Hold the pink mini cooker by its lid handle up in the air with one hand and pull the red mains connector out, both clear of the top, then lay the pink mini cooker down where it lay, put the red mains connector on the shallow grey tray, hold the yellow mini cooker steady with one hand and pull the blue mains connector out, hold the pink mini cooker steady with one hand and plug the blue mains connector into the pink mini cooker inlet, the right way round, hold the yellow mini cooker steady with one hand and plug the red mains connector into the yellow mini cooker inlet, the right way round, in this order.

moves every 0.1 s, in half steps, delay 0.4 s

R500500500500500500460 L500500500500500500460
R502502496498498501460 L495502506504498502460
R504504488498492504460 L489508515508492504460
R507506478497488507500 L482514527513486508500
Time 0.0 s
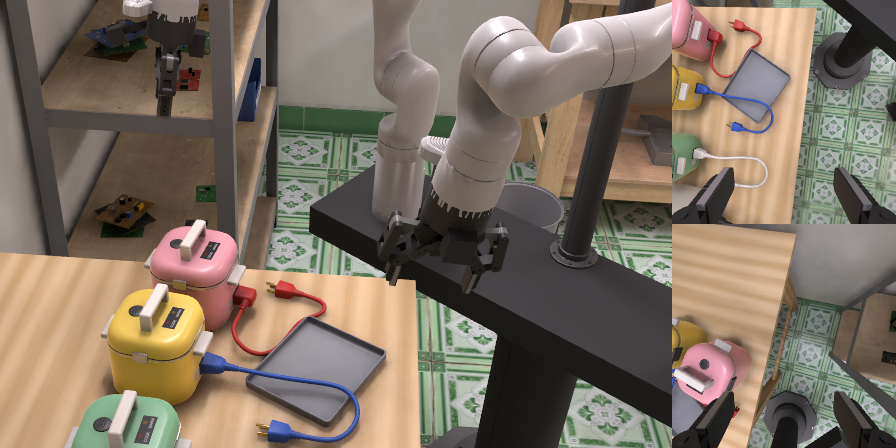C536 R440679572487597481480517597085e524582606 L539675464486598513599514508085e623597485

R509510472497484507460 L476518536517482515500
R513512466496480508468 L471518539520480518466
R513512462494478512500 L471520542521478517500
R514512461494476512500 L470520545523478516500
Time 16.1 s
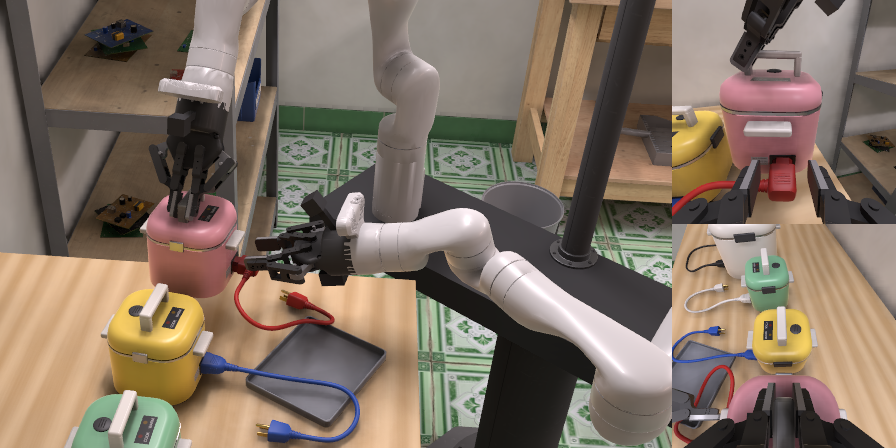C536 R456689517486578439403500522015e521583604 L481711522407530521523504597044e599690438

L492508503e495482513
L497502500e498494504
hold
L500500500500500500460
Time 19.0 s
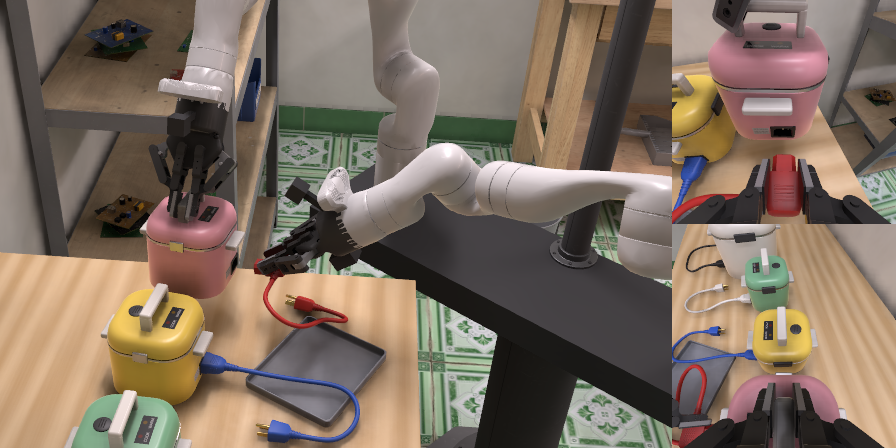C536 R456689517486578438403500522015e520583604 L487713520422561515523505597026e599640451

R500530500506500498500 L500466500499496498500
R502548499508500497500 L498448501499494498500e511460519
R499550498507500500500 L503440498499492498500e514458520
R502552496509500499500 L515434483499484498500e525446522
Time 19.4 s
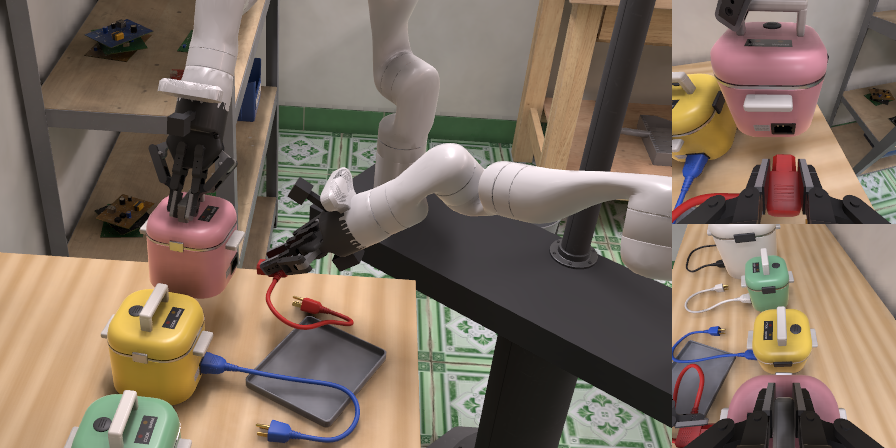C536 R456689517486578439403500522015e521583604 L488713520422561515523505597026e600640451

R502544499 L528434463499476498500e535438522
R501534502 L542452444496470498500e537442518
R498526504502500499520 L549476434496466498500e535452515
R500510500 L553492429496464498500e531460513
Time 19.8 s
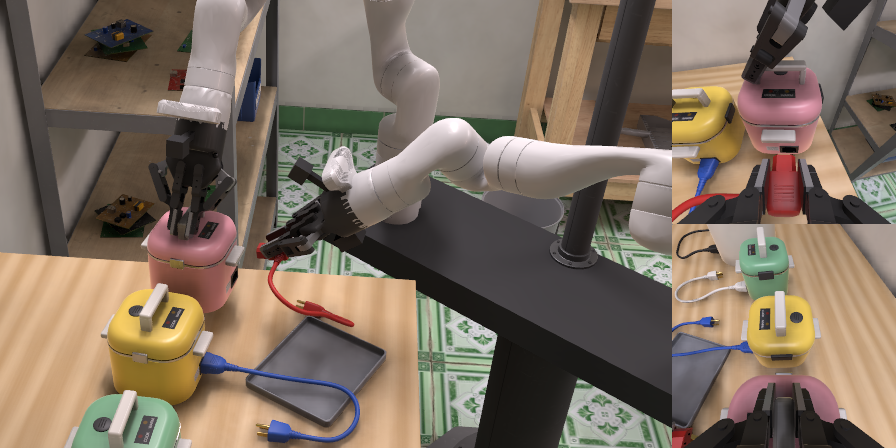C536 R455699516487580442403500522015e515585600 L488703519422561511519506598026e602633454

L556504427496464498500e526466513
L556522427495464496500e515478511
L552540432495466496500e500492510
L541564447496472498500e479512508
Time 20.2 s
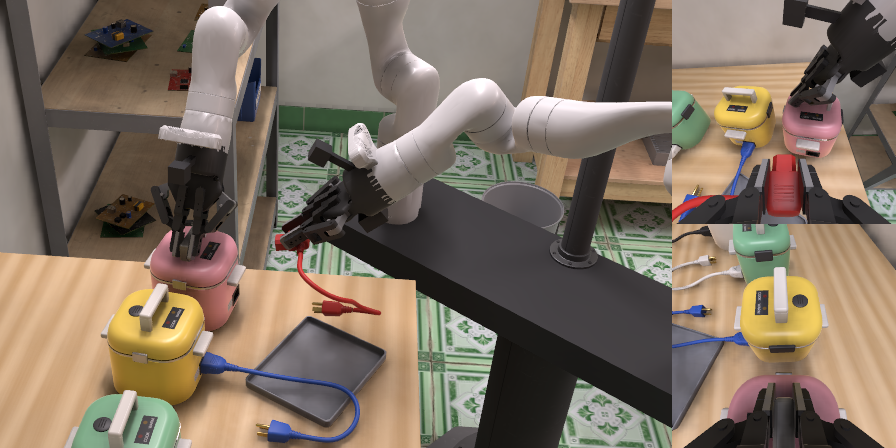C536 R456707516487582444403500523016e511587597 L497692508422562494498507600026e610620458

L528584463497478500500e457532505
L517598479499484498500e442550504
L507598493499490498500e439560503
L502594499499492498500e440562505
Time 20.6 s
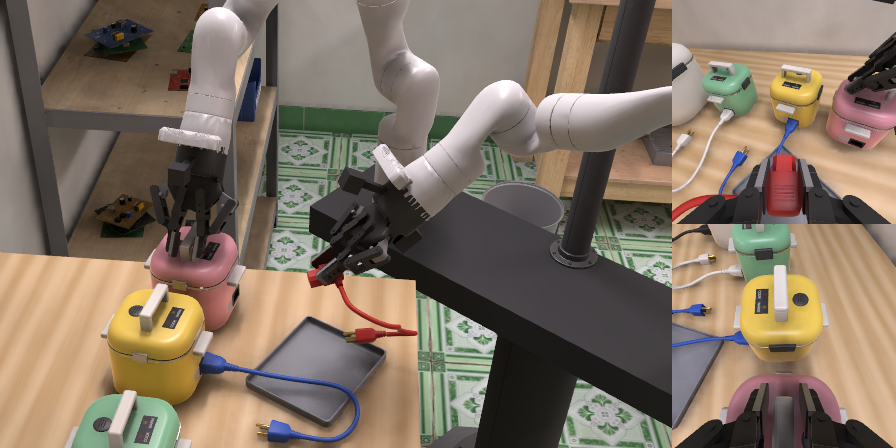C536 R456707516487582444403500522035e510587596 L509696493427563473472510596026e614615460

L501588502e446562506
L501572502500496500500e456554504
L501558502e466544504
L500540500499498498500e478532503
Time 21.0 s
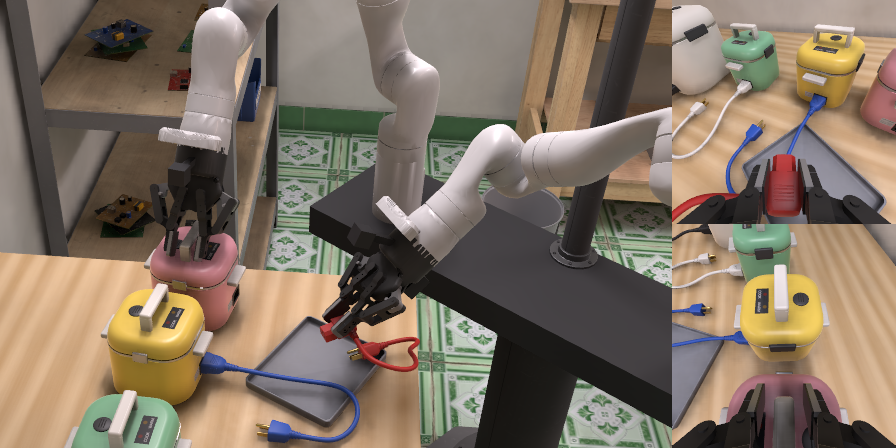C536 R456707516487582444403500522036e510587596 L513713487431563464461510592026e604625460

L500528500499498498513
L498512501
L502506499500500500500
hold
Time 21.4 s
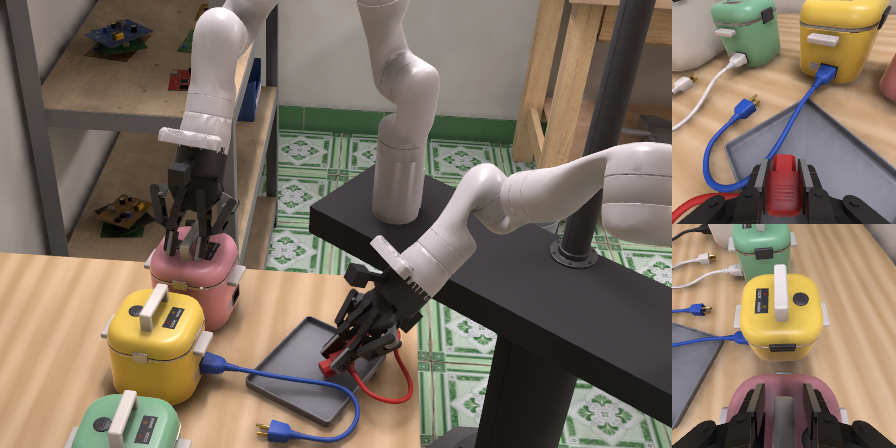C536 R456707516487582444403500522036e510587596 L513732488433563461457511590026e594637461

hold
hold
L500496500
R500492500 L501480502
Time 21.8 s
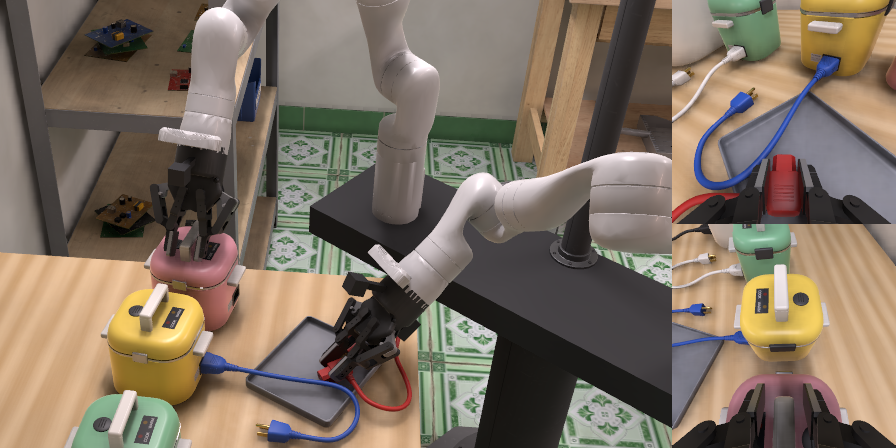C536 R456707516487582444403500522036e510587596 L512735488433563460457512589026e592639461

R500480500 L502460503
R500468500 L494442502502506499500e536456492
R499464498 L478438500503514498506e547458477
R498458490498500501500 L455458495505524497500
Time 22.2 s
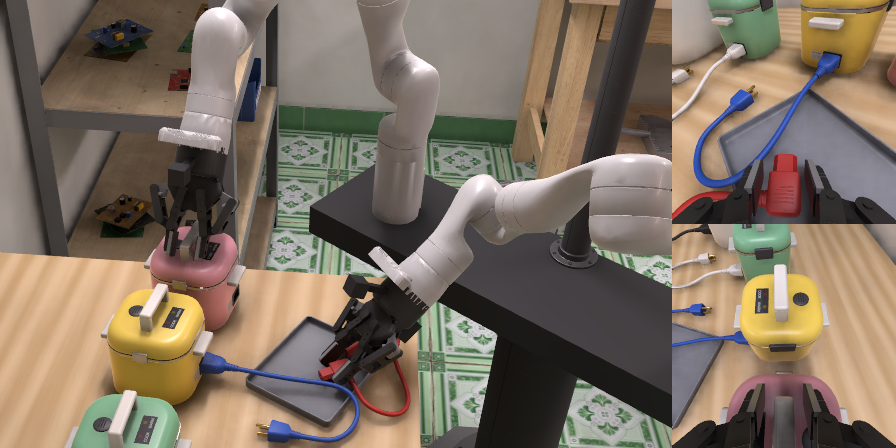C536 R456707516487582444403500522036e510587596 L513735488434563460457512589039e592640461

R495458479497498502500 L439488496507532495500
R494472463496498501500 L436502489508532497500
R489492456493498500500 L441504492508532497500e522524455
R494502456493498500500 L448504492506528498500
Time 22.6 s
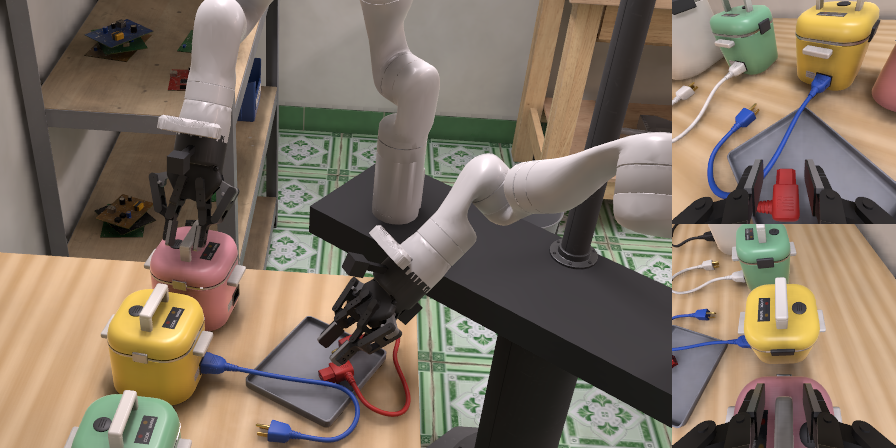C536 R456701516487582444403500522036e514586598 L511724488432564463461511591039e599631460

R493500466494500502500 L457506494506522498500
R495502469496498501500 L462504495506520498500e506504491
R493504473496498501500 L464504494506520498500e504502495
R494502477496498501500 L468502493504518499500
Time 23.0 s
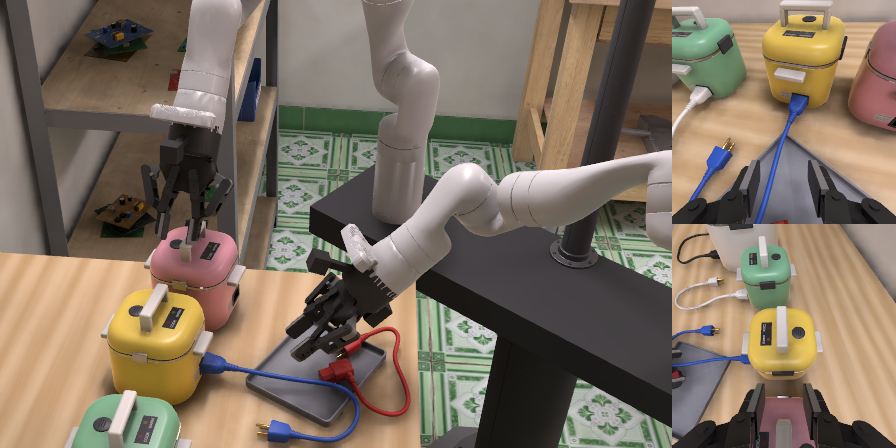C536 R454695509487580441402500521036e514586597 L498723487428567482484508598045e605633451

R496502483496500501500 L475504496504514499500
R497500485 L478506496504512499500
R498502487498500501500 L478504496503510500500
R498502487498498501500 L478502496502510499500
